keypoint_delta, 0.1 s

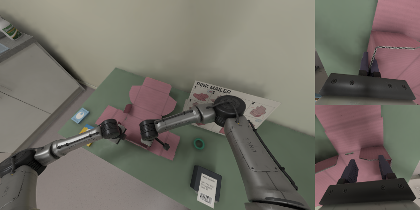R -40 627 115, -1 100 -2, -42 -3 -91, 55. L -225 665 133, 0 100 -1, 40 1 91, 2. Base. Head 0 62. Camera 712, 0 88 47, 100 0 0

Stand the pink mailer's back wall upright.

R502507501501499503504503511 L499501498500500499503500507 B500500500 E501500
